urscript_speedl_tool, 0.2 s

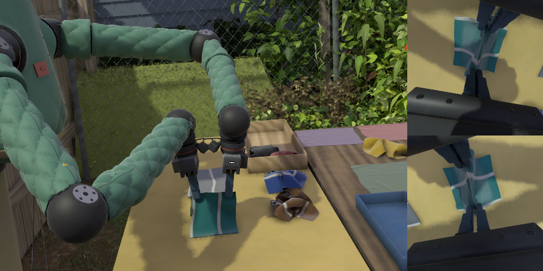R -65 579 1462, 14 99 -1, -4 -1 -100, 8. L 27 579 1459, -13 99 0, 3 0 100, 3. Base. Camera 679, -2 27 96, 100 8 0

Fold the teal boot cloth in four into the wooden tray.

speedl(in_tool([0.031, -0.003, -0.165, 0.02, -0.03, -0.04]), a=5) # right
rq_move(241) # right
speedl(in_tool([0.022, 0.009, -0.168, 0.01, 0.00, -0.05]), a=5) # left
rq_move(255) # left
set_base([0.000, 0.000, 0.00])
